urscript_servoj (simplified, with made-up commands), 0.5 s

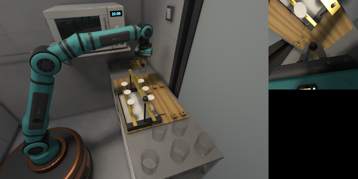R joints 5 23 65 0 92 -44, 882 -68 1003, -1 0 -100, -64 77 1, 27. Base. Camera 421 -724 1420, 39 67 -63, 85 -52 -3
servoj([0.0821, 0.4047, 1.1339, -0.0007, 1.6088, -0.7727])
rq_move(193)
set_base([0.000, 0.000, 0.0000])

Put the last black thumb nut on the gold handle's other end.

servoj([0.0839, 0.3420, 1.1772, -0.0068, 1.6261, -1.5660])
rq_move(255)
set_base([0.000, 0.000, 0.0001])
